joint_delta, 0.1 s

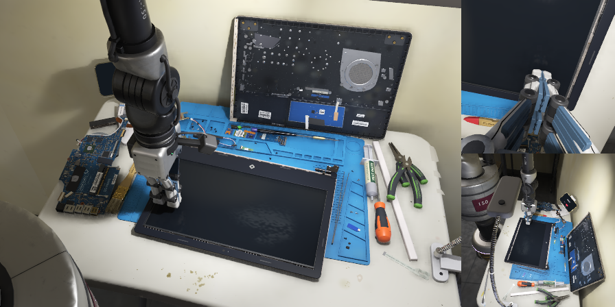R joints -28 53 122 -1 5 80, 357 172 41, 0 0 -100, -77 -63 0, 0. Torso joints 94. Camera 177 -299 688, 38 56 -74, 82 -57 0

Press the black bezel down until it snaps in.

R460514447512539528501
